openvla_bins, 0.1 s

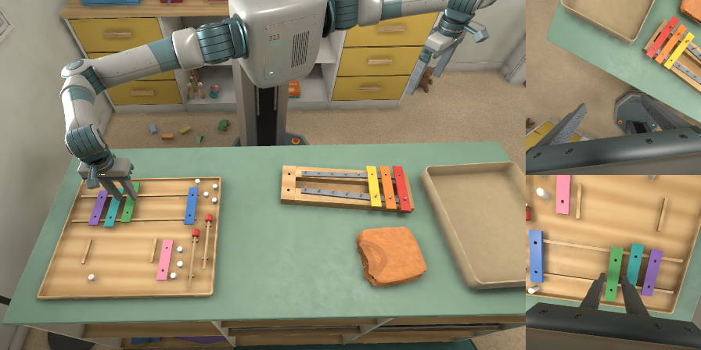R -433 65 960, 1 57 82, -100 2 0, 38. L 515 -300 969, 1 57 82, -79 51 -34, 128. Base. Camera 1658, -1 -57 -82

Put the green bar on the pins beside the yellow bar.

128 130 131 128 127 127 76 128 128 128 128 128 128 255 128 128 128
